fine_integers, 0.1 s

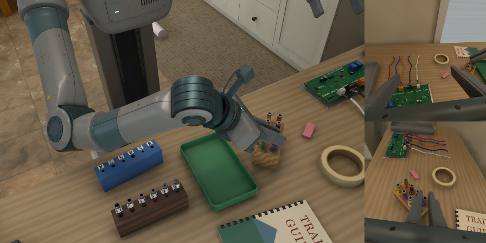R 693 80 100, 12 74 -67, 99 -15 0, 14. L 525 392 234, 82 -18 -54, -9 -98 19, 128. Camera 1022 -307 650, -62 30 -72, 48 88 -4
69303,8049,10024,-18715,-16102,-8388,1411,52520,39205,23411,25804,133,13811,12800

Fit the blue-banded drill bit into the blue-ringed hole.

69258,7726,10707,-18717,-16103,-8395,2511,52501,39200,23420,25804,125,13828,12800
